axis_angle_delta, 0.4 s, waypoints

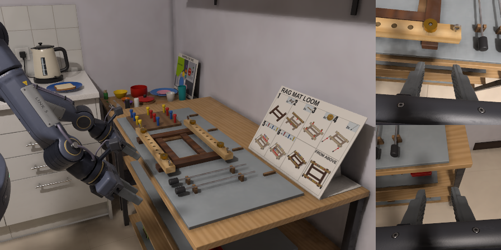R 517 -360 139, 70 -1 -71, -1 -100 0, 37. L 592 -71 114, 70 0 -71, 0 -100 0, 40. Base. Camera 355 -1102 645, 36 85 -38, 92 -40 -1

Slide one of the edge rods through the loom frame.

right position: 0.0 0.0 0.0
left position: 8.0 -10.8 -3.4; rotation: -0.68 -0.65 -0.34 0.2
base: 0.0 0.0 0.0
